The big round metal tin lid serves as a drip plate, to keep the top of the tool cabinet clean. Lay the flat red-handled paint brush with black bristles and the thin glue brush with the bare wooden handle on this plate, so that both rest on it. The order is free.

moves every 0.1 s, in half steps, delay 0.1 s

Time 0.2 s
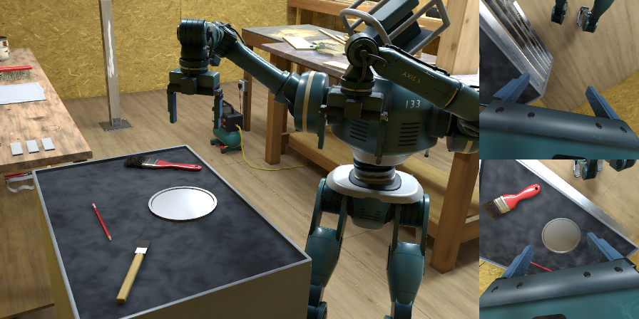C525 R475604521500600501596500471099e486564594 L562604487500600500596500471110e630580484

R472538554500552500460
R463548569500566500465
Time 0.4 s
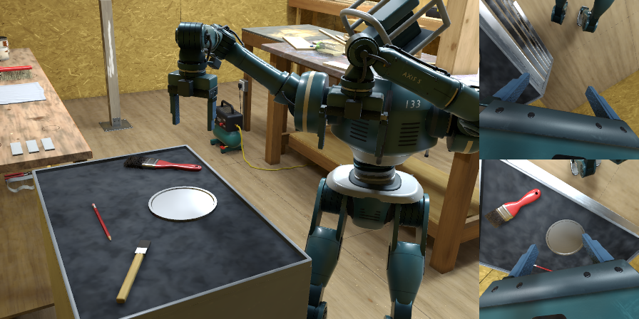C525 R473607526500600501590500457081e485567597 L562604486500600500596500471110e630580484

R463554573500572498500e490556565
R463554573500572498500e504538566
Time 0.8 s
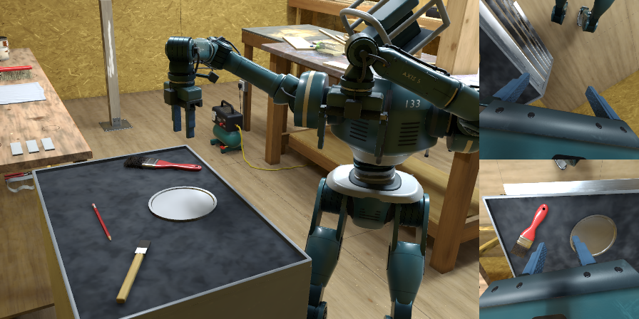C525 R465618540501600500558499419051e483577610 L562604486500600500596500471110e630580484

R462560574502576500500e534488557
R465568569502576500500
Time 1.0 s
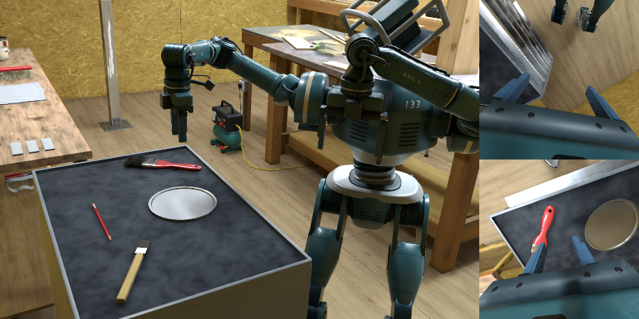C525 R461624548500600499534499406051e486578617 L562604487500600500596500471110e630580484

R472570552502570500500
R484566532500558500500
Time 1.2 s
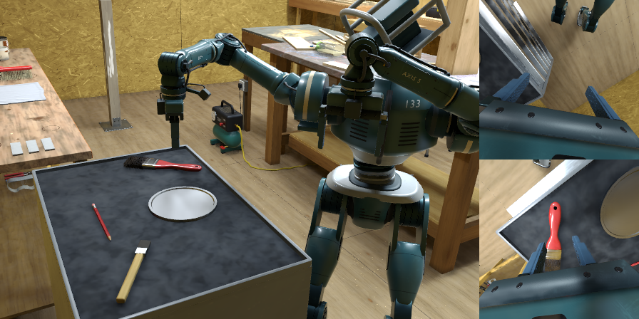C525 R458631555500600500508500400051e490577622 L562604487500600500596500471110e630580484

R493548515500540500500
R497524506
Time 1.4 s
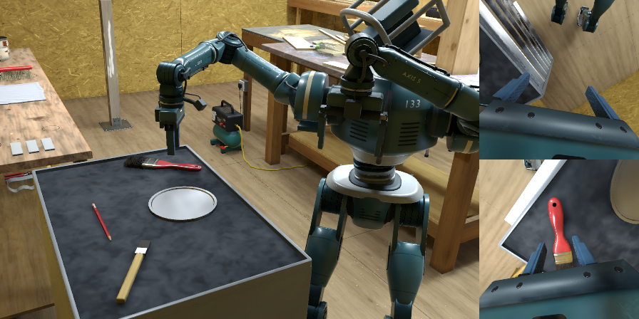C525 R457638557500600500489500401051e491576624 L562604487500600500596500471110e630580484

hold
hold
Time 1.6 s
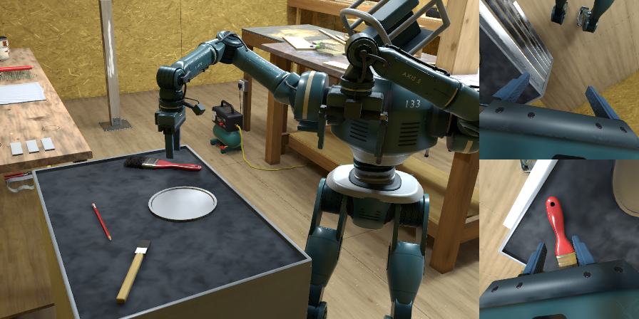C525 R456639558500600500484500401051e491576624 L562604487500600500596500471110e630580484

R500500500500500500500
R502512498
R502534498502500500500
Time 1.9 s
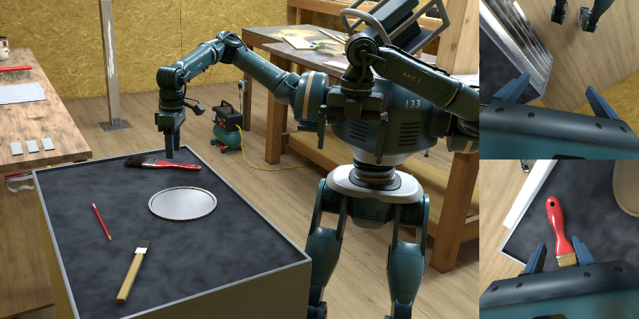C525 R456639558500600500485500401051e491576624 L562604487500600500596500471110e630580484

R502548498
R500548498
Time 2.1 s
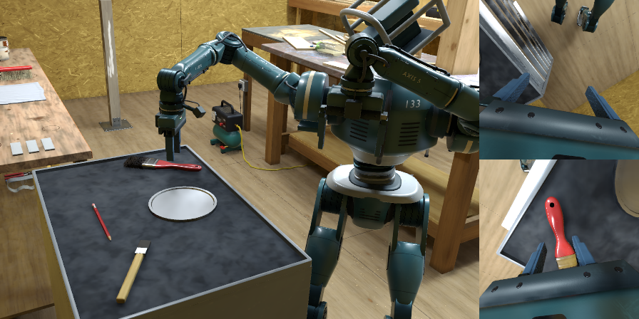C525 R457642557500600500484500401051e491576623 L562604487500600500596500471110e630580484

R500532500
R500516500
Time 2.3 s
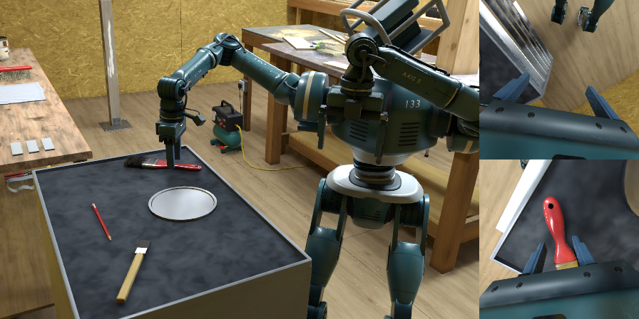C525 R457648557500600500484500401051e490577623 L562604487500600500596500471110e630580484

R500504500
hold
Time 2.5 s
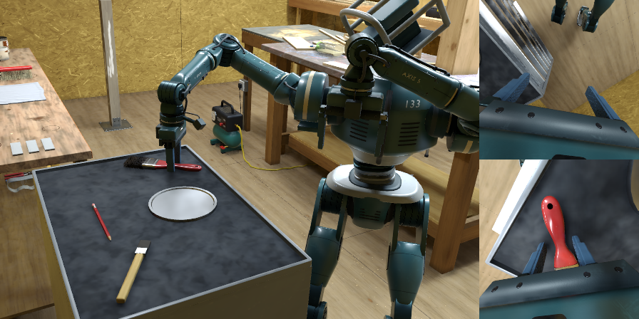C525 R457650557500600500485500401051e490577623 L562604487500600500596500471110e630580484

hold
R500498500500500500460
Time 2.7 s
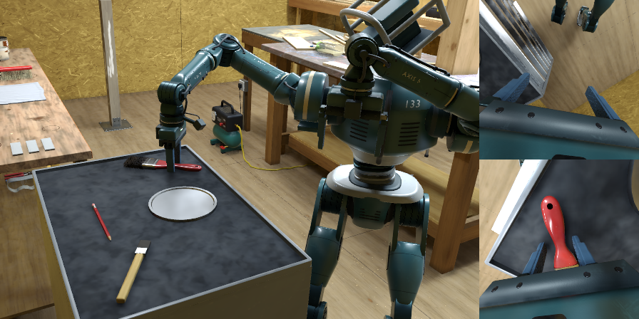C525 R457650557500600500485500401051e490577623 L562604487500600500596500471110e630580484

R500498500500500500460
R500500500500500500460
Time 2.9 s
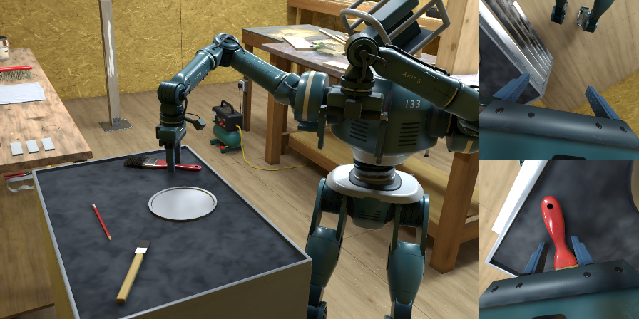C525 R457649557500600500485501401044e490577623 L562604487500600500596500471110e630580484

R500500500500500500461
hold
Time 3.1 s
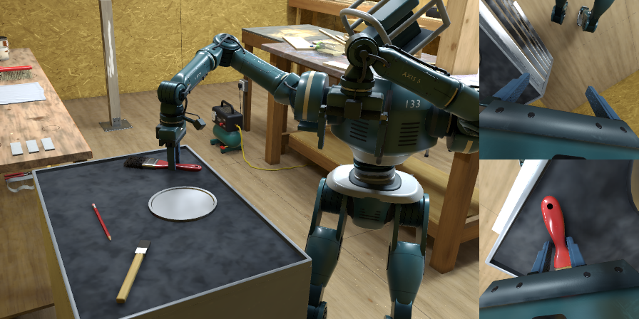C525 R457649557500600500485500401026e490577623 L562604487500600500596500471110e630580484

hold
hold
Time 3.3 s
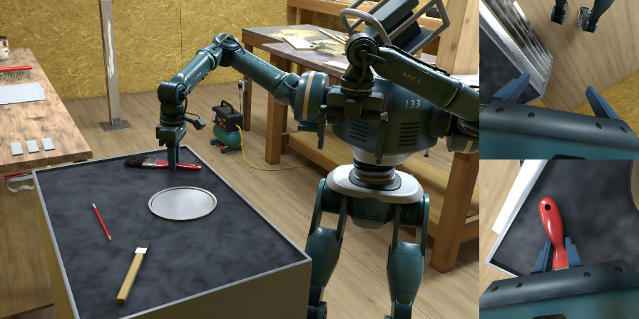C525 R457649557500600500485501401024e490577623 L562604487500600500596500471110e630580484

hold
R500474498
R503448492500502500500
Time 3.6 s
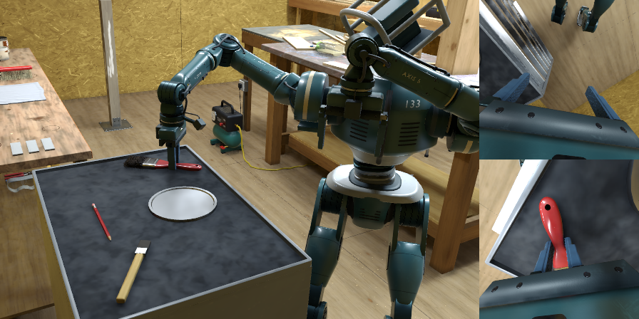C525 R457649557500600501485501401024e490577623 L562604487500600500596500471110e630580484

R515434470500510502500
R526438444500520500500
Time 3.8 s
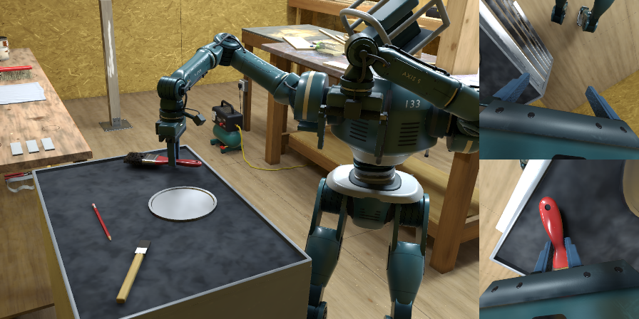C525 R457645557500600500484500401024e490577623 L562604487500600500596500471110e630580484

R537462419500524500500
R543486408500524500500
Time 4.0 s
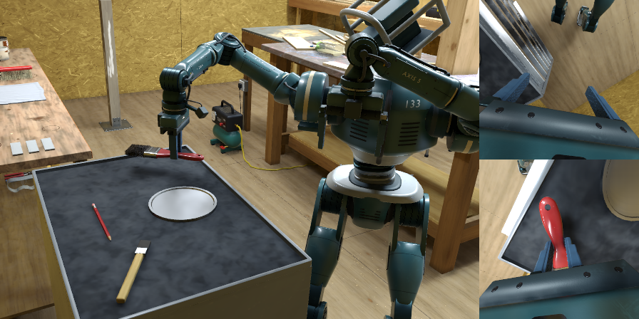C525 R460638551499600501478500403024e489576620 L562604487500600500596500471110e630580484

R542500412500522500500
R537502419498520500500e466528439
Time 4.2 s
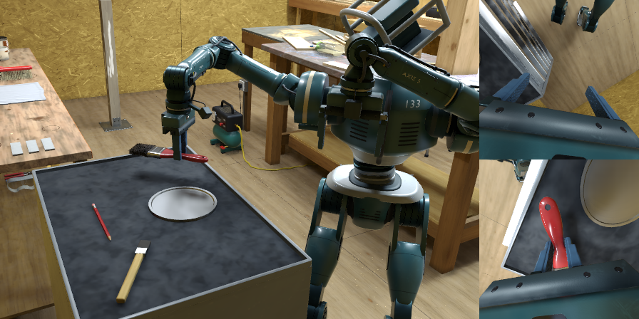C525 R464636542499600501469501405024e484579614 L562604487500600500596500471110e630580484

R534500425498518500500e480498440
R536500423498518500500e498460435
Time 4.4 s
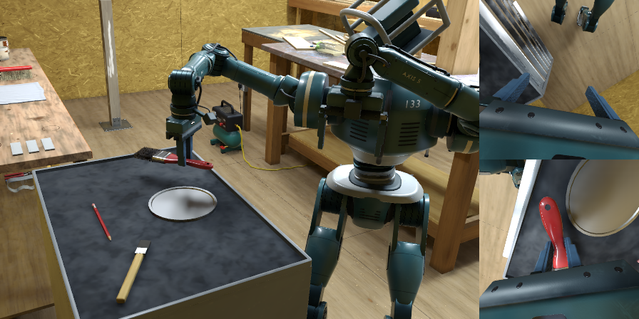C525 R468636534500600501462501408023e481583608 L562604487500600500596500471110e630580484

R537500419498520500500e507440426
R541498410498522502500e516434413
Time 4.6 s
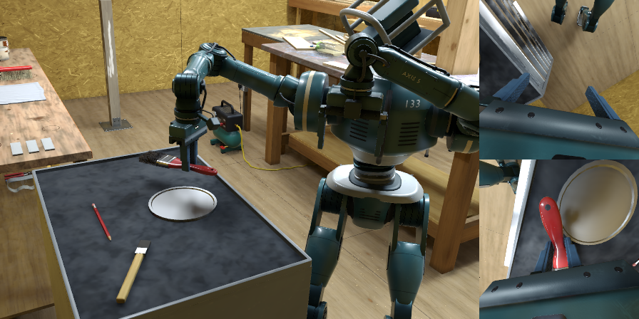C525 R472637527500600501456501410023e480579601 L562604487500600500596500471110e630580484

R544498402496524501500e521438404
R546508403496522499500
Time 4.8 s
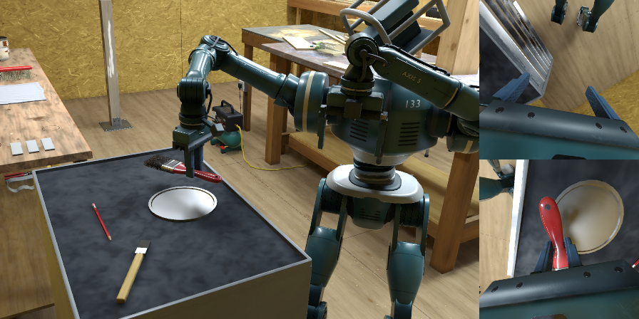C525 R476637518500600501449501414023e481572592 L562604487500600500596500471110e630580484

R543518410496520499500
R530528434498512502500
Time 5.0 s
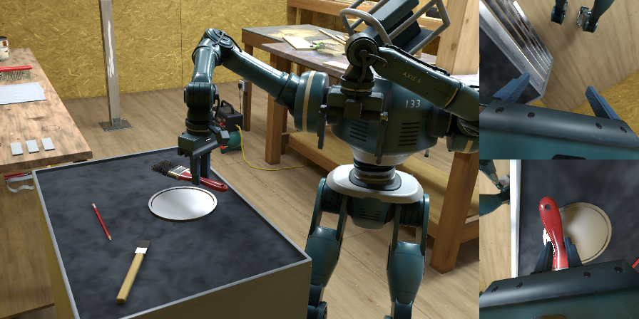C525 R481638508500600501442501419023e484567581 L562604486500600500596500471110e630580484

R515536464
R504528487
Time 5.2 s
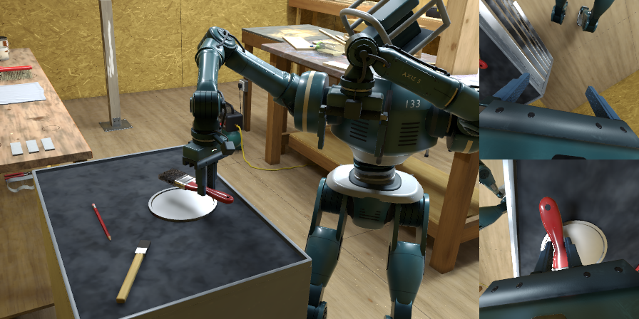C525 R484641501500600501437500422023e486565573 L562604486500600500596500471110e630580484

R500512498498500500500
hold
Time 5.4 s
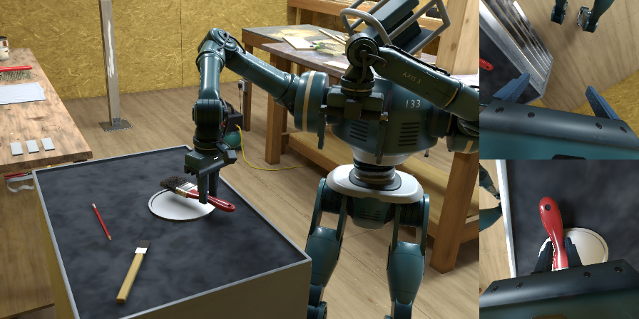C525 R485644499500600500437500422023e486566571 L562604486500600500596500471110e630580484

hold
R499508504502500500500
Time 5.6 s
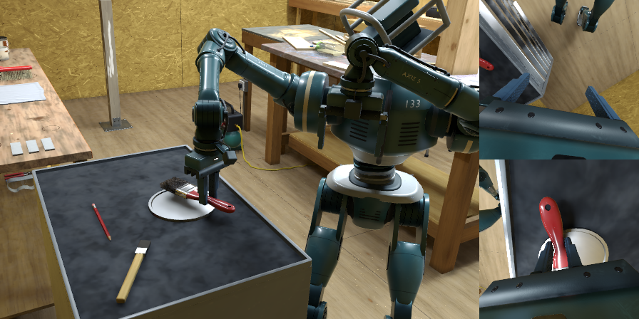C525 R485644499500600499437499422023e486566571 L562604487500600500596500471110e630580484

R501518508
R501522508
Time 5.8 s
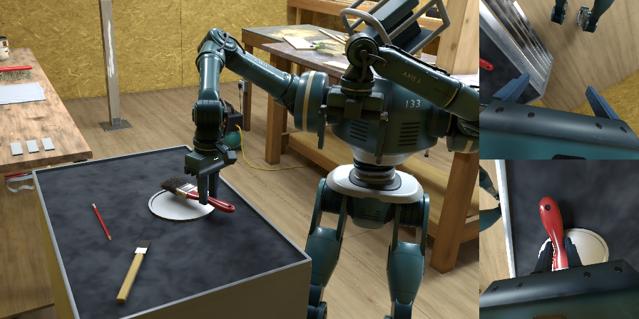C525 R485645499500600500437500422023e486566571 L562604487500600500596500471110e630580484

R499518504
R500510500
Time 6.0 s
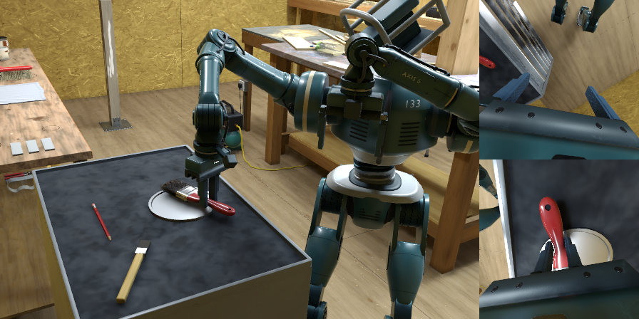C525 R485647500500600500437500422023e485567571 L562604487500600500596500471110e630580484

hold
hold
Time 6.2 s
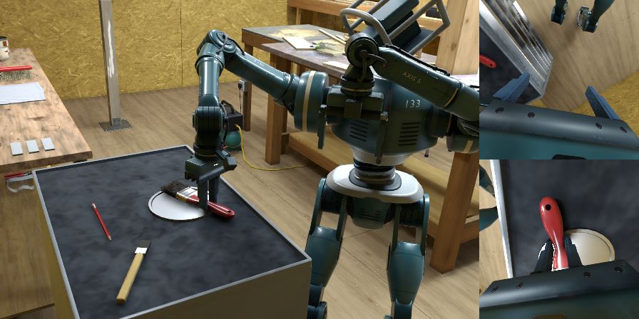C525 R485648500499600500437500422023e485567571 L562604487500600500596500471110e630580484

R500502500500500498514
hold
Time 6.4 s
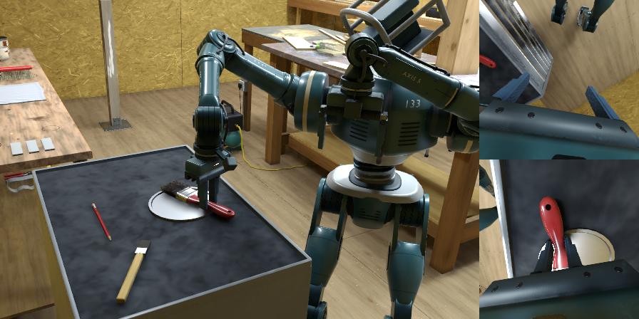C525 R485648500499600500437500422023e485567571 L562604487500600500596500471110e630580484

R500500500500500500500
R500498500
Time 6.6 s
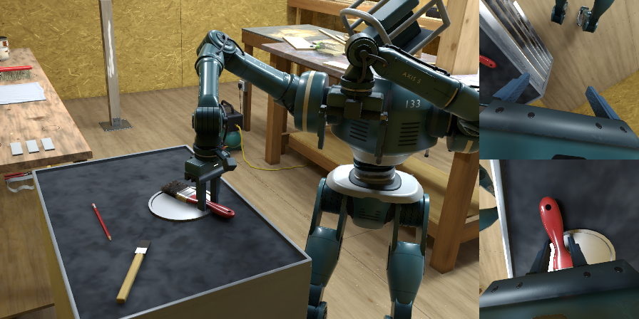C525 R485649500500600501437501422037e485567570 L562604487500600500596500471110e630580484

hold
hold
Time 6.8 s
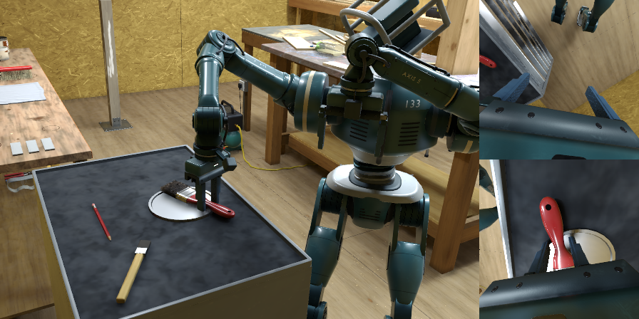C525 R485648500500600501437500422037e485567570 L562604487500600500596500471110e630580484

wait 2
R500476500
R498452498498502498500
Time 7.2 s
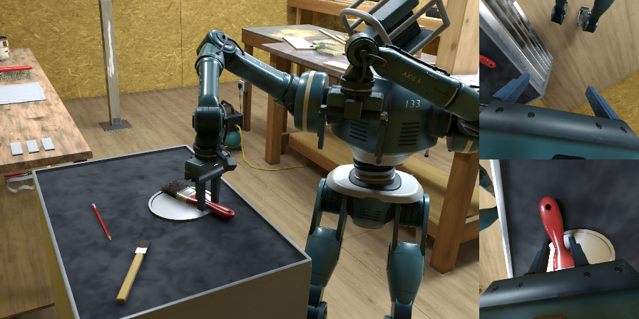C525 R485648500500600501437500422037e485567570 L562604487500600500596500471110e630580484

R495436485491514492500
R487438469486526485506
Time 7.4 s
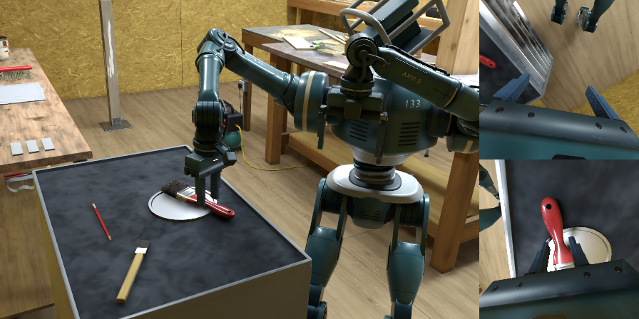C525 R485644500500600500437500423037e486566572 L562604486500600500596500471110e630580484

R472456442481536480500
R458478417475540479500
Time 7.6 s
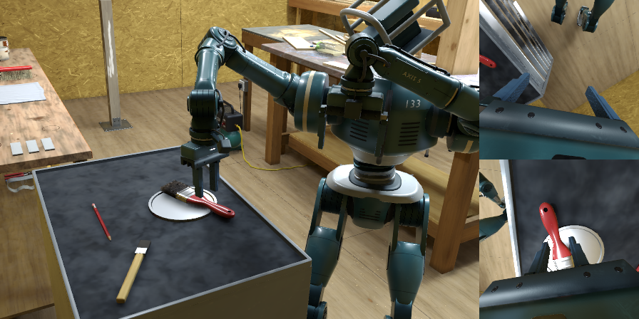C525 R484637497505600495430500428038e486565573 L562604487500600500596500471110e630580484

R448496403473542481500
R446500403473542483500
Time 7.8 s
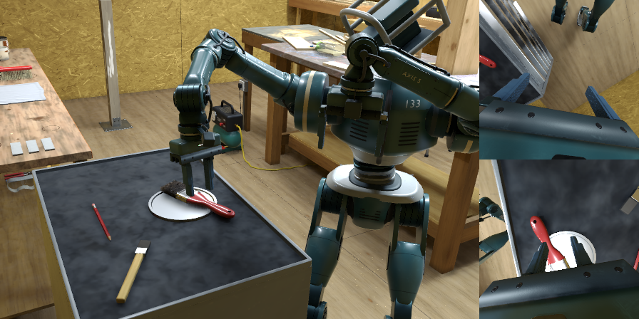C525 R480634489511598486421500439043e485567570 L562604487500600500596500471110e630580484

R444500403470542486500
R445500401468542488500
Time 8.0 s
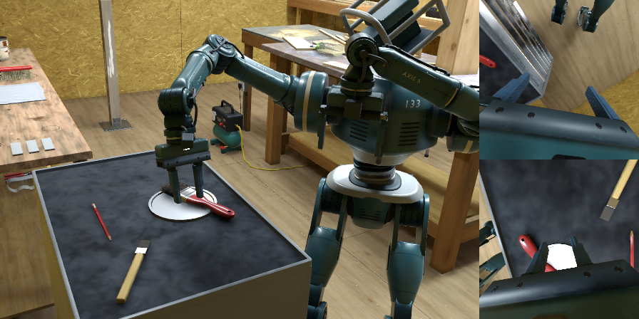C525 R474634479515596475412501452043e485570565 L562604487500600500596500471110e630580484

R443500400467542490500
R443500400467542494500
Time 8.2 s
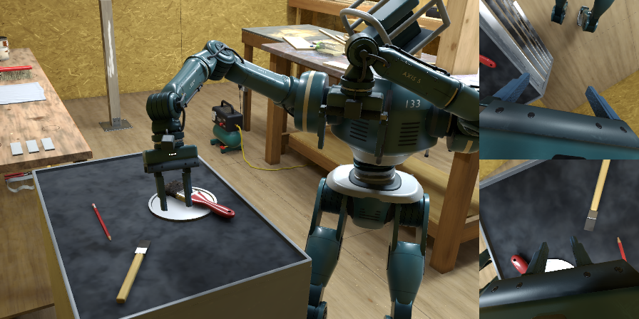C525 R469634469514592463406501465043e485573560 L562604487500600500596500471110e630580484

R442504404466540496500
R445508411468538498500
